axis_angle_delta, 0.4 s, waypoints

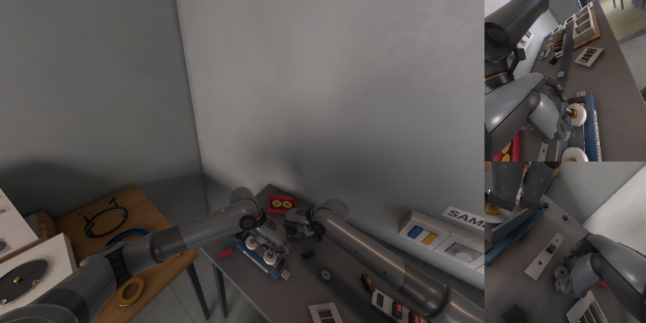R 569 -109 22, 1 -1 -100, 56 83 0, 11, tips 16 26 123, 25 64 125, 6 44 72, -13 40 63. L 447 -30 72, 0 0 -100, 6 100 0, 12, tips 17 -26 107, 26 -66 108, 6 -44 72, -13 -40 64. Base. Camera 138 16 620, 83 15 -54, 18 -98 0

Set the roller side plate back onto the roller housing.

right position: 1.1 0.4 5.8; rotation: 0.01 -0.01 1.00 6.7; gripper: 0.0; thumb: 0.2 0.9 -0.2; index: -0.1 -0.8 -0.2; middle: 0.0 0.0 -0.5; ring: 0.0 0.1 -0.5
left position: 1.8 -0.3 3.3; rotation: -0.01 0.03 1.00 12.7; gripper: 1.2; thumb: 0.0 0.0 0.0; index: 0.0 0.0 0.0; middle: 0.0 0.0 0.2; ring: 0.0 0.0 0.1
base: 0.0 0.0 0.0
